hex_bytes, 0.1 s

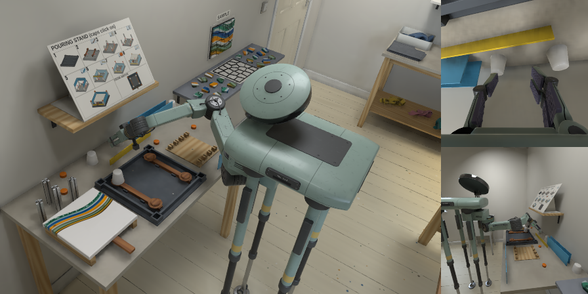R -356 1158 1448, -50 72 48, -69 0 -72, 63. Base. Camera 2085, 7 62 78, 99 -11 0

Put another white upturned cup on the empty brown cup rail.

7767658CC83080582E789800800800
